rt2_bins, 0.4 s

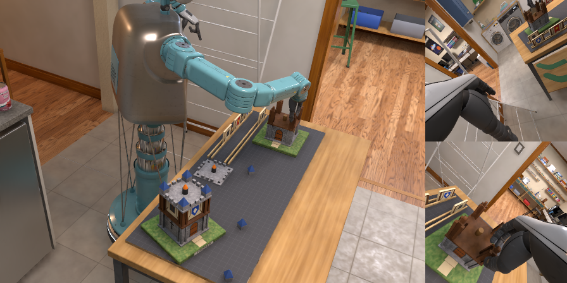R 514 -342 171, 0 0 -100, 71 71 0, 30, tips 15 24 125, 24 69 125, 7 69 125. L 288 391 234, 0 0 -100, -92 39 0, 64, tips 15 8 124, 15 -100 126, 6 -43 74. Base. Camera -339 -1626 1059, 30 76 -57, 94 -32 7

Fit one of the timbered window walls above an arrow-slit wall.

0 98 163 156 127 129 57 176 128 128 128 128 128 128 128 128 128 128 128 128 128 128 128 85 128 128 128 128 128 128 128 128 128 128 128 128
